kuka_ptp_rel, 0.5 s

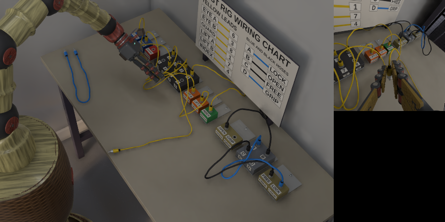R joints -52 20 53 70 -67 59 -72, 567 334 170, 64 -47 -61, -28 -88 38, 13. Torso joints 308. Base. Camera 378 -916 1502, 11 62 -78, 99 -17 1

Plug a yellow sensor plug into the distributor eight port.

PTP_REL {A1 -0.19, A2 -1.88, A3 12.33, A4 -4.51, A5 -37.55, A6 1.26, A7 30.06}
GRIP(0.0)
